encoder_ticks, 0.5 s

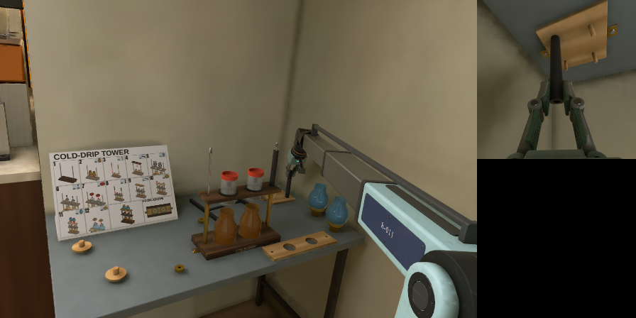R joints 29 86 285 285 4 -59 -10, 1053 -529 896, 44 -16 -88, 35 94 0, 18. Torso joints 673. Camera -78 466 1433, 81 -50 -32, -50 -86 9
2373,3030,285,285,2099,1381,1938,18,673

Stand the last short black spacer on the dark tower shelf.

2366,3068,277,277,2096,1344,1943,1,674
